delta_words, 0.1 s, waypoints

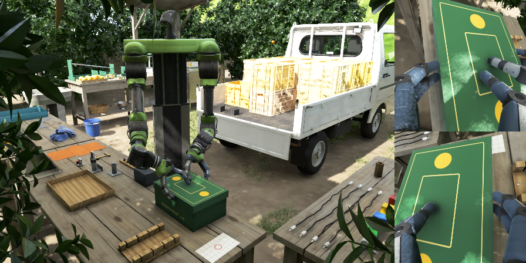R -81 641 1187, 62 72 -32, -62 20 -76, 93, tips 0 -51 146, 12 59 146, -12 59 146. L -2 641 1285, 12 69 -71, -87 -27 -41, 67, tips 0 42 145, 12 -42 146, -12 -42 147. Base. Camera 1590, 0 30 95, 100 1 0

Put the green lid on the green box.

R down 21 away 4 tipaway 0 close 3t500498500i500495501m500495501 L left 3 down 20 tipaway 0 close 15t500500500i500505500m500505500 B500500500
